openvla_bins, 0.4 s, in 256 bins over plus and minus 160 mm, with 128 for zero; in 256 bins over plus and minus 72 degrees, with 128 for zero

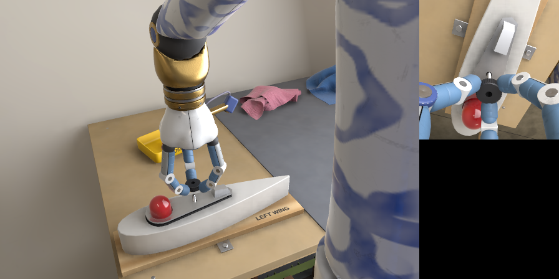R -28 73 569, 5 85 52, 20 50 -84, 20, tips 0 -18 146, 15 9 146, -15 9 146. Base. Camera 1306, -5 -85 -52

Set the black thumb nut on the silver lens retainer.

128 136 133 128 128 128 9 128 128 128 128 128 128 128 128 128 128 128 128
